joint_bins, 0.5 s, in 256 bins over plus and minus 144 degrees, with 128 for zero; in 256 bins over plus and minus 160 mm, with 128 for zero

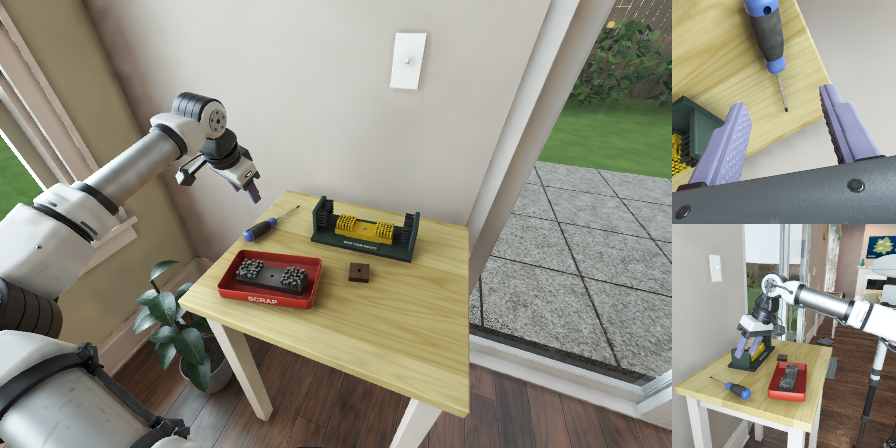R joints -55 103 76 90 84 80 13, 849 48 157, 38 -15 -91, 73 65 20, 51. Torso joints 499. Base. Head -14 38. Camera 253 -21 503, 76 -19 -62, -25 -97 0

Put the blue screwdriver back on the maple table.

done
